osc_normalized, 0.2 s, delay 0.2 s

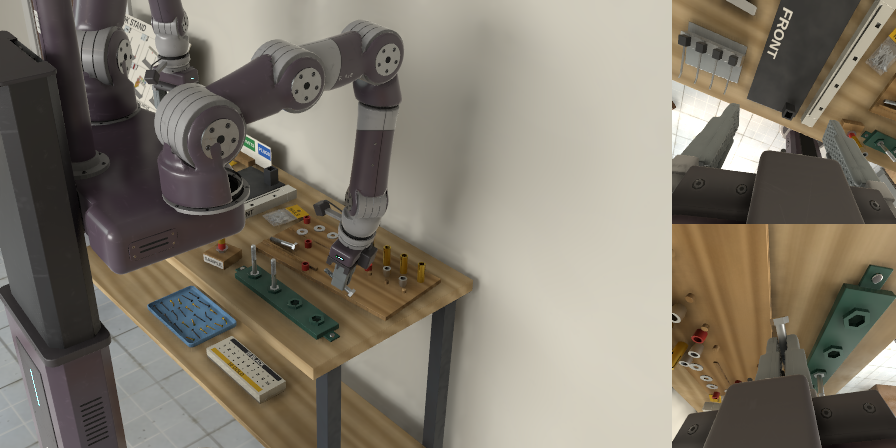R 377 -109 813, -1 32 -95, -92 -37 -12, 9. L 318 422 982, 0 0 -100, 34 -94 0, 94. Base. Camera -435 -1180 1749, 51 69 -52, 80 -60 0

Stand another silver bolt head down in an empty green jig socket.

[-0.069, 0.034, 0.015, 0.215, 0.051, -0.061, 1.00, 0.000, -0.002, 0.001, 0.000, 0.000, 0.000, -1.00, 0.000, 0.000, 0.000]
